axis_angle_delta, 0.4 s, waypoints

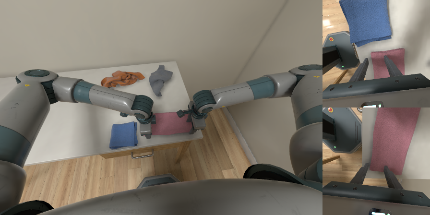R 413 -213 856, 9 -1 -100, 99 -6 9, 60. L 422 18 856, 9 -1 -100, 99 -5 9, 60. Base. Head -8 55. Camera 127 -11 1491, 56 -8 -82, -14 -99 0

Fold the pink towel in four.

right position: -1.7 0.0 2.9; rotation: -0.02 1.00 -0.01 1.1
left position: -1.9 0.1 2.7; rotation: 0.06 0.99 0.10 5.1
base: 0.0 0.0 0.0
